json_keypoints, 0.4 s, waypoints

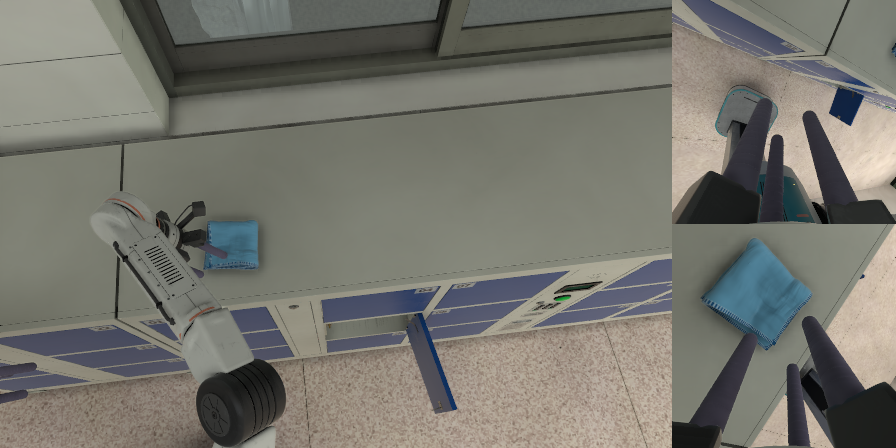R 679 -102 1078, 3 -42 -91, 8 -90 42, 63. L 401 197 1144, 24 -24 -94, 66 -66 34, 44. Camera 343 -408 2153, 37 3 -93, 6 -100 0
{"right": {"points": [675.2, -51.5, 1187.0, 676.3, -64.2, 1060.7, 682.5, -139.0, 1095.4]}, "left": {"points": [372.0, 226.0, 1256.5, 422.1, 175.8, 1154.6, 379.7, 218.2, 1132.8]}}

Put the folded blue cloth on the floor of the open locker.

{"right": {"points": [693.1, -103.4, 1206.6, 691.8, -79.7, 1081.9, 698.4, -161.3, 1093.8]}, "left": {"points": [372.2, 226.5, 1256.1, 422.3, 176.3, 1154.2, 379.9, 218.7, 1132.4]}}
